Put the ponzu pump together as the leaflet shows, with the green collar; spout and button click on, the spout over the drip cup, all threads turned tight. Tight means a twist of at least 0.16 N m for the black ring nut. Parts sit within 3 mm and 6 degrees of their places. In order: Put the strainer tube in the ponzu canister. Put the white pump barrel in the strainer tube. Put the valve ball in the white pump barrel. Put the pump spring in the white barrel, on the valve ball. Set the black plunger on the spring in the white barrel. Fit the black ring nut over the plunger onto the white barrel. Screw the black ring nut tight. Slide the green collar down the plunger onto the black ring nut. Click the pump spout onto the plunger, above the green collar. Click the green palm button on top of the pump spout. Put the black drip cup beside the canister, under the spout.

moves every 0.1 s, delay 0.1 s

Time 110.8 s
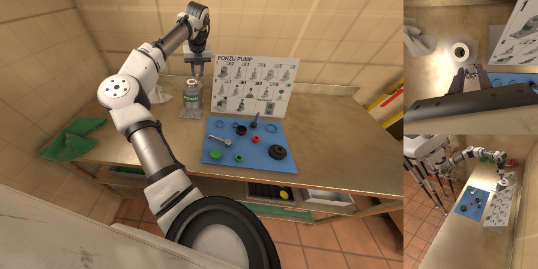C550 R494576414497595530599499512029e456547317 E516550

R482505528501493501500
R492516514
R498514505
hold
hold
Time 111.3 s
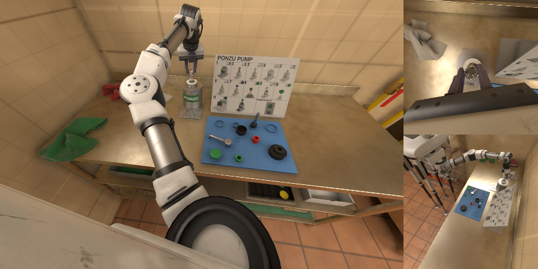C550 R487579424494595530598500520029e465549323 E516550

hold
R500505500
R501510499
R501512499
R501511500
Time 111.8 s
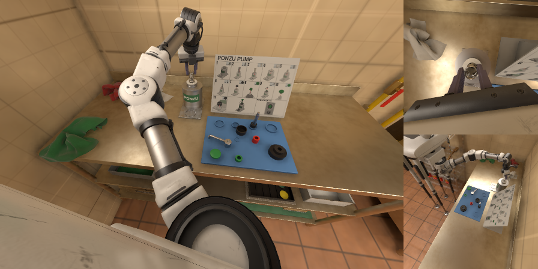C550 R487582423494595531598500520029e463550323 E516550

R500513500
R500515500
R500515500
R500512500500500499500e496503499
R500507500
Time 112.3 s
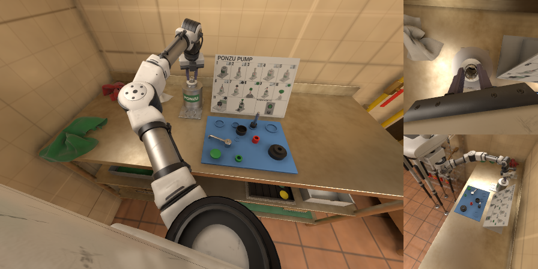C550 R487589424494595530598500520029e461554323 E516550

hold
hold
hold
R500500500500500500512
hold
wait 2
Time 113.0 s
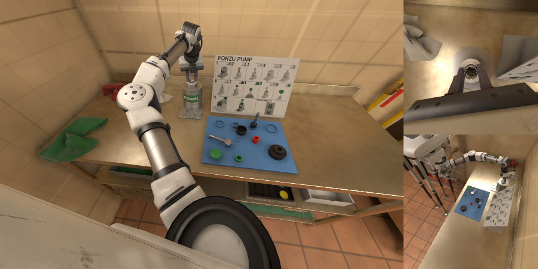C550 R487591424494595530598499520036e460555323 E516550

hold
hold
R502494498501501500500
R505485494502503500500
R516485485505506500500
R533497475508508499500e474499481
